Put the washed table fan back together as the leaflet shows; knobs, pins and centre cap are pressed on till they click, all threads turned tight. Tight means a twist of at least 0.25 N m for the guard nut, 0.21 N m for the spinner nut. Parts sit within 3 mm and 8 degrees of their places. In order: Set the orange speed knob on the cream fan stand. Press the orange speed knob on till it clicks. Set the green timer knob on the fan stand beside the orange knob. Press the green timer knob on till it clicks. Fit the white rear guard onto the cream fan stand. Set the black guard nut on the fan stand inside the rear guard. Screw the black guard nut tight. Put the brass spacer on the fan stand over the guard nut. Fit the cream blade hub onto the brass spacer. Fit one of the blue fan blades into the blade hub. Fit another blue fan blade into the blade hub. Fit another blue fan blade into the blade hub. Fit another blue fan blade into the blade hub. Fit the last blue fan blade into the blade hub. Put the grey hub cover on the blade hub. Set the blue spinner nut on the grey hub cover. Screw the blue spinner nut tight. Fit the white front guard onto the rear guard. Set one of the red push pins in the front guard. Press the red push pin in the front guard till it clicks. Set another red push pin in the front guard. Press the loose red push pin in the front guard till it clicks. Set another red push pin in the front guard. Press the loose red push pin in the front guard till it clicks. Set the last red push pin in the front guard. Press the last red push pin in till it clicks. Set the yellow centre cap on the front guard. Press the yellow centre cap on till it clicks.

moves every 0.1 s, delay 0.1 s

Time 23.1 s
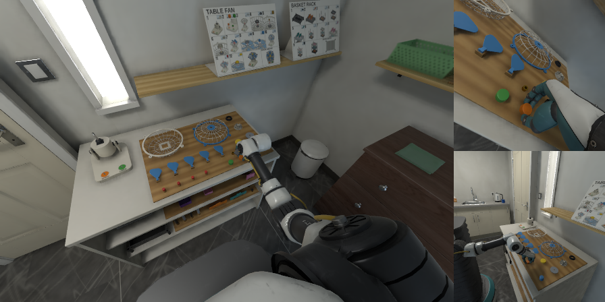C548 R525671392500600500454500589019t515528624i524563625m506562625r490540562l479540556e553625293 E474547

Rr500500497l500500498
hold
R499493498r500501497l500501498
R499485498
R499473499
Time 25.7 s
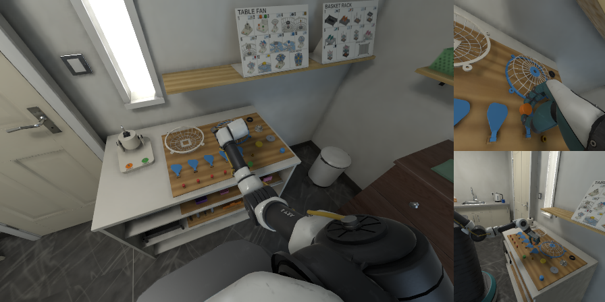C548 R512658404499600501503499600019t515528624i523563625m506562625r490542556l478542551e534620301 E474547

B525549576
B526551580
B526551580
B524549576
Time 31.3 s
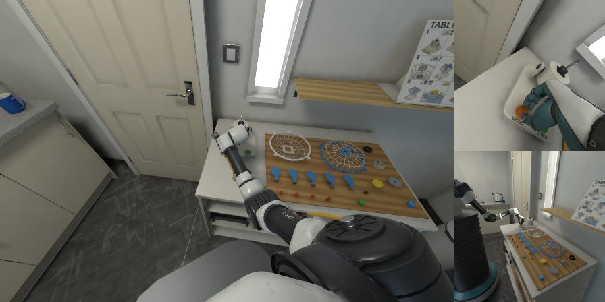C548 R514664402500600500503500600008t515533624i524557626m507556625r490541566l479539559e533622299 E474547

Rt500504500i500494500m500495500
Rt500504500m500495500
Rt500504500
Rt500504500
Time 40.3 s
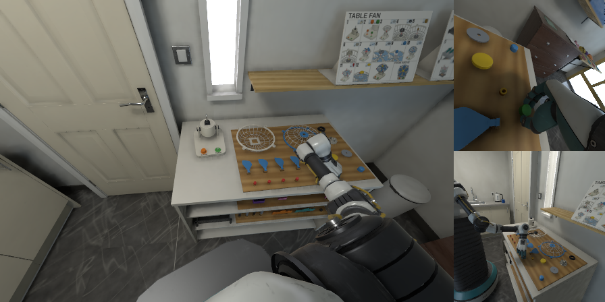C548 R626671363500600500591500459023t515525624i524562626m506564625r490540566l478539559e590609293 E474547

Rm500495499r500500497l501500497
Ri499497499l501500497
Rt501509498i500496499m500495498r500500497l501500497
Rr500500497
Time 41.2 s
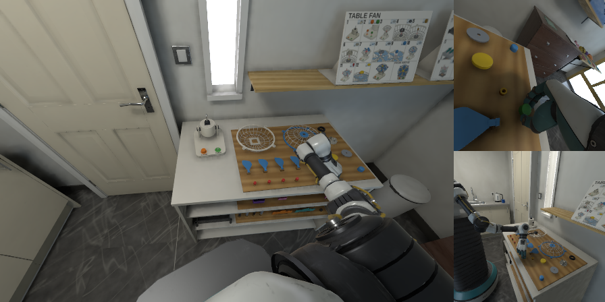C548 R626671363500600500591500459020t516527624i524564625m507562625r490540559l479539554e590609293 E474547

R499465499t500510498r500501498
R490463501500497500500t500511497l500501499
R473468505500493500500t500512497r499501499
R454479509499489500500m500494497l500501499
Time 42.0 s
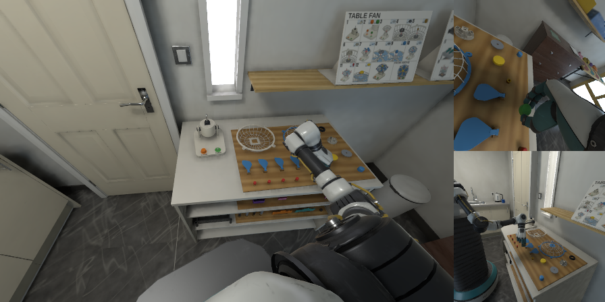C548 R603656368500600500598500478020t515528624i524563625m506561625r490542556l478542551e585613292 E474547

R436502515500484500500
R437502514500484500500
R437502514500484500500
R441501513500485501500
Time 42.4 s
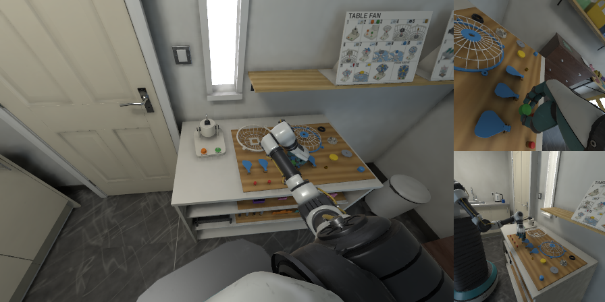C548 R580657373500600500600500499020t515527624i524563625m506561625r490543556l478542551e565622295 E474547

R449501511500487501500
R465500507501491500500
R482500503
hold
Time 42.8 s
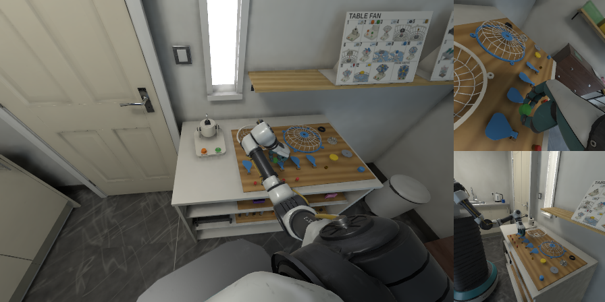C548 R563658377500600500599500514020t515527624i524563625m506561625r490543556l478542551e553624295 E474547

R500498499
hold
hold
hold
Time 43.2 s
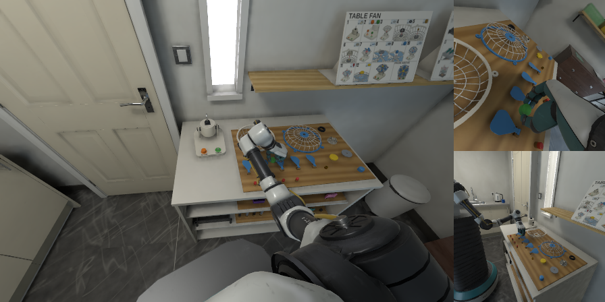C548 R563658377500600500599500514020t515527624i524563625m506561625r490543556l478542551e553624295 E474547

B502501504
B509503516
B518506534
B527510551
B533513562
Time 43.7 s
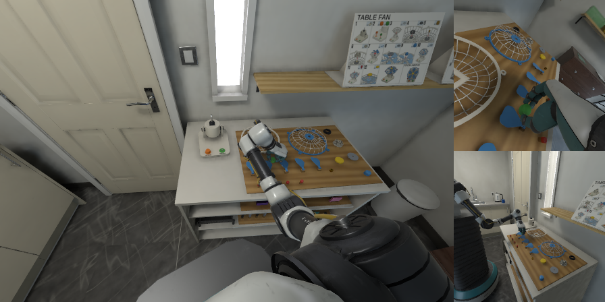C548 R562658378500600501599500514020t515527624i524563625m506561625r490543556l478542551e548624299 E474547

B536515569
B536514569
B532513562
B525510549
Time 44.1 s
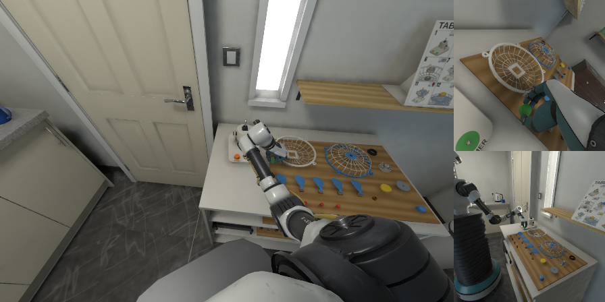C549 R563658377500600500599500514020t515527624i524563625m506561625r490543556l478542551e550624297 E474547

B516507533
hold
hold
hold
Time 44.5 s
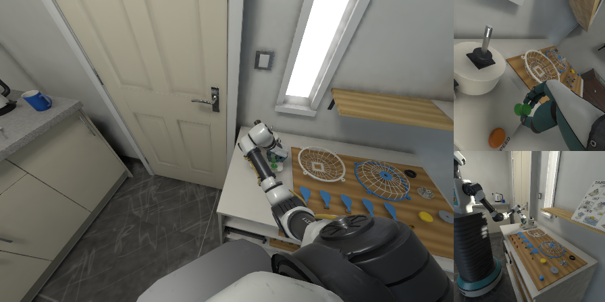C549 R564658376500600500599500514020t515527624i524563625m506561625r490543556l478542551e555624294 E474547

hold
hold
hold
Rt502513497r500501500
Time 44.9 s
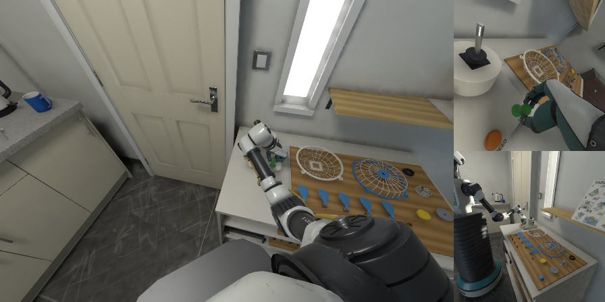C548 R563658377500600500599500514020t515527624i524563625m506561625r490543556l478542551e552624296 E474547

hold
hold
hold
R505505499
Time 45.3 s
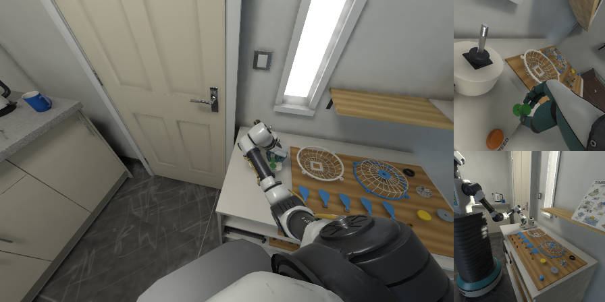C548 R563658377500600500599500514019t516528624i524563625m506561625r490543556l478542551e553624295 E474547

R509510499
R509510499
hold
hold
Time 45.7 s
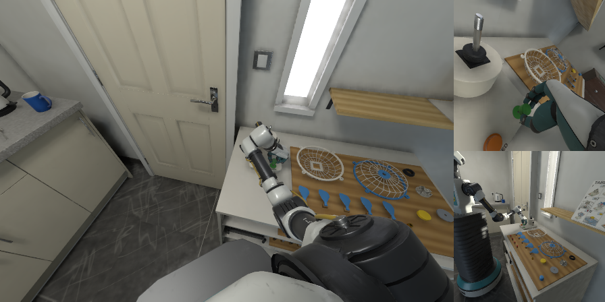C548 R565661377500600500599500514019t516528624i524563625m506561625r490543556l478542551e555624295 E474547

hold
R499504498t500512497i498494498
R498511498
R498514498
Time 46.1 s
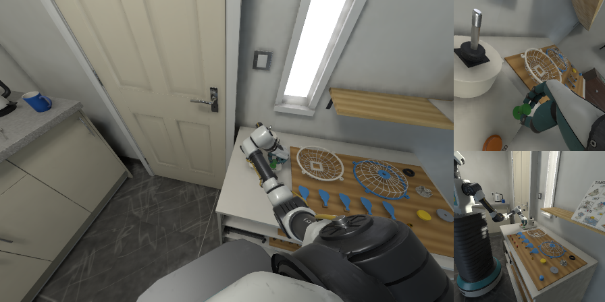C548 R565662377500600500599500514020t516528624i524563625m506561625r490543556l478542551e555625295 E474547

R499510499
R499505499
hold
R499499499
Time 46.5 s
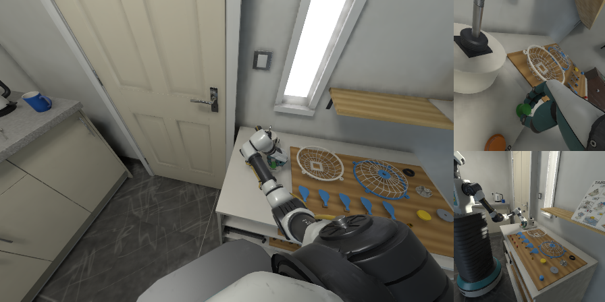C548 R565667377500600500599500514020t516528624i523563625m506561625r490543556l478542551e554625294 E474547

hold
hold
R500500499t500514496
R500501499t500510497i500495499m500495498
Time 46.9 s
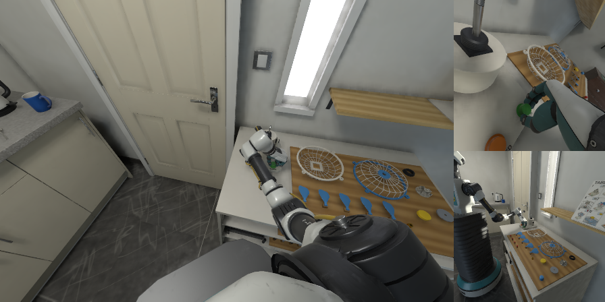C548 R565667377500600500599500514020t516528624i523563625m506561625r490543556l478542551e553625294 E474547

R500501499t500503499i500498499m500498499
Rt500499500i500501500m500501500
Rt500497500i499503500m500503500
R499498499t500496500i500504500m500504500
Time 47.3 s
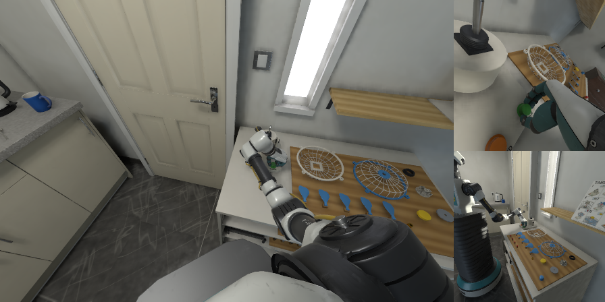C548 R565668377500600500599500514023t516525624i523565625m506563625r490543556l478542551e553625294 E474547

hold
Rt500499500m500505500r500498502l500499502
Rt500501500i500501500r500498504l500499503
R500497499i500501500r500498507l501497504
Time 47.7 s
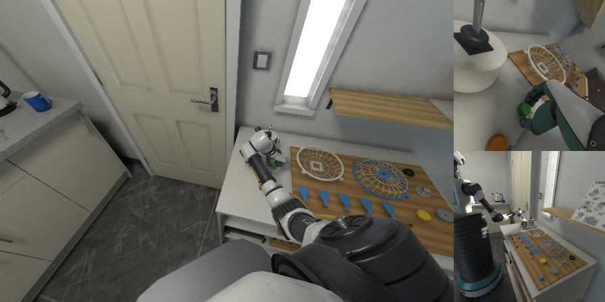C548 R565668377500600500599500514029t516523624i524568625m506567625r490542557l478541552e553625294 E474547

R499491500l501499505
R499485500t499505500i500497500m500496500r500499506l501499506
R499486500
R499492499t499505500m500496500
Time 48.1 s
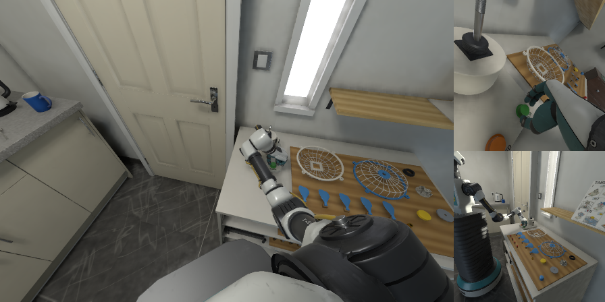C548 R565665378500600500599500514026t515526624i524567625m506567625r490540565l479539558e553625294 E474547

Rt500504500i500497500m500496500
Rt500504500i500497500m500496500
Rt500504500i500497500m500496500
Rt500504500i500497500m500496500
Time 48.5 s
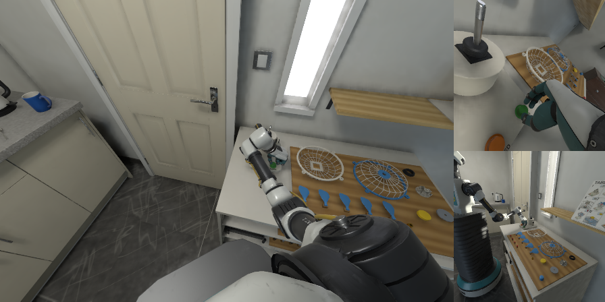C548 R565664378500600500599500514016t515531624i523563625m506562625r490540566l479539560e554625295 E474547

Rt500504500i500497500m500496500
Rt500504500i500496500m500496500
Rt500504500i500496500m500495500
Rt500504500i500496500m500495500
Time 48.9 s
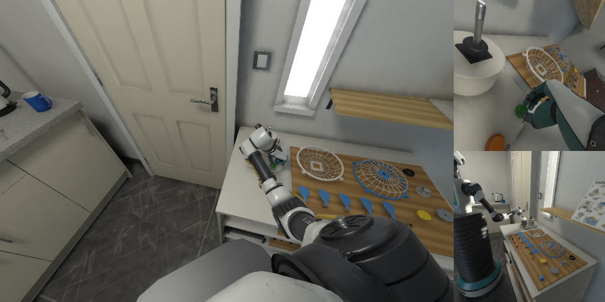C548 R565664378500600500599500514006t515537624i524558625m506556625r490540566l479539560e554625295 E474547

Rt500504500i500496500m500495500
Rt500504500i500496500m500496500
Rt500504500i500496500
R500499499i500496500
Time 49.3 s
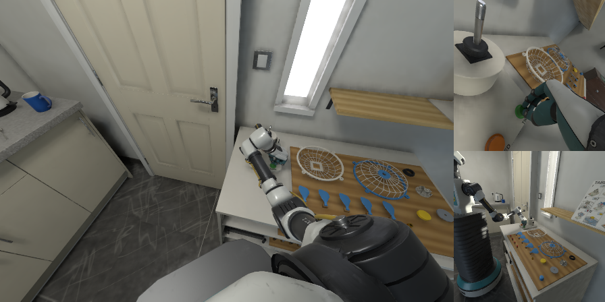C548 R565664378500600500599500514000t515541625i524554625m506551625r490540566l479539560e554625295 E474547

R500502499t500503499i500499500m500498499
R499507499t500508497i499497499m500496498r500500498l500500498
R499509499t501513495i499495498m499493497r500500497l500500497
R499512498t501511496i499496498m499495497l501500497
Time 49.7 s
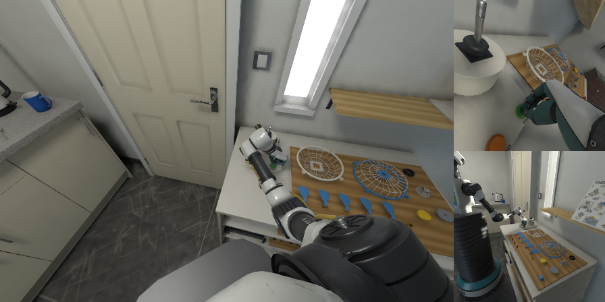C548 R565665378500600501599500514000t515542624i523552625m506551625r490540565l479539559e554625295 E474547

R499516498t502514495i499495498m499493497r500500497l501501497
R499519497r500500497
R499519497l500500498
Rr500500497l500500498
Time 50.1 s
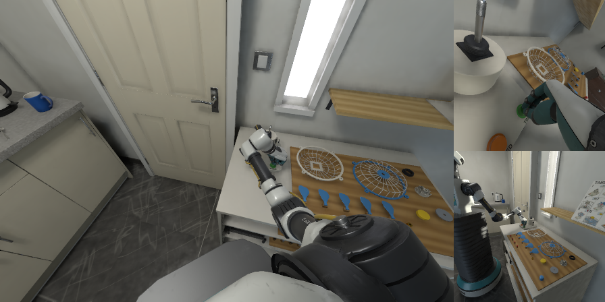C548 R565665380500600503599499514000t515544624i524551625m506549625r490540561l479540555e554625296 E474547

Rl500500498
hold
Rr500501498l500501498
hold
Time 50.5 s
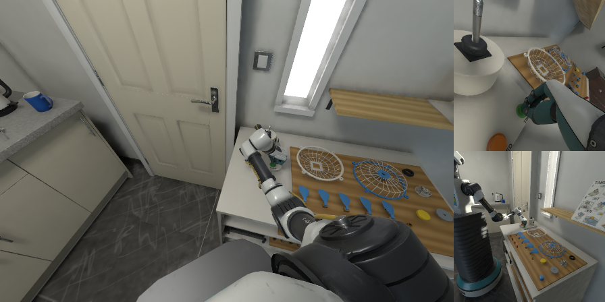C548 R565665380500600503599499514000t516544624i524551625m506549624r490540559l479540553e554625296 E474547

hold
R501511493r499501499l500501499
R502502494m500495497
R502491494t500505498i499501500m500501499r500500501l500500501
R501479495t499489501i500512501m501515501r500499504l501498503
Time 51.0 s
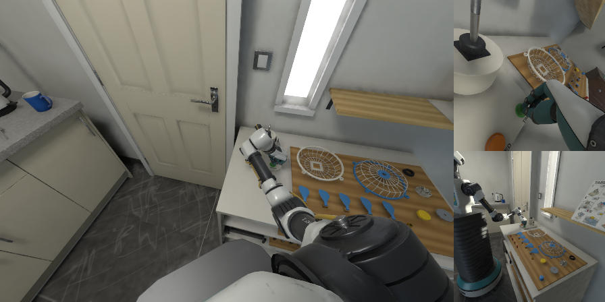C548 R565665378500600501599500514000t516545624i524552625m506549624r490541557l478541551e554625295 E474547

R499470497t499477501i502518501m500520501r500499508l501497506
R499469498t499475501i500518500m500522501l500499506
R499479499i499513500r500500505
Rl500500503
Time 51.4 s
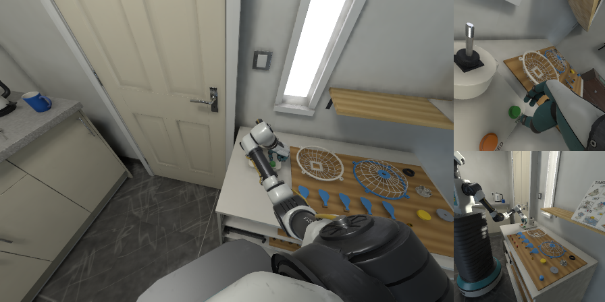C548 R565656378500600501599500514032t515523625i524570626m506571625r490540564l478539558e555624296 E474547

hold
hold
hold
R499507500
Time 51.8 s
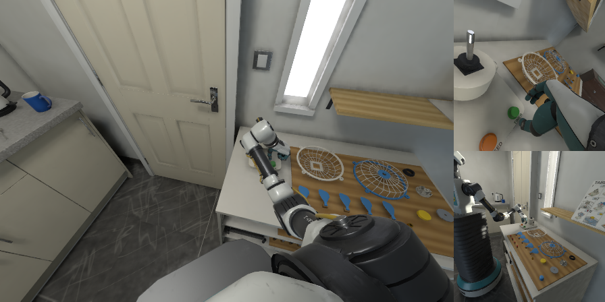C548 R565655378500600500599500514040t515519624i523574626m506574625r490540566l479539560e555623296 E474547

R499516502
R499523503
R499521503
R499513502
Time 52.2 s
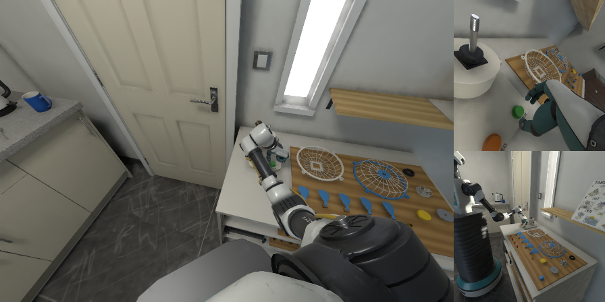C548 R565662379500600500599500514041t515519624i523574626m506574625r490540566l479539560e553624296 E474547

hold
hold
Rt500506500i500494500m500495500
hold
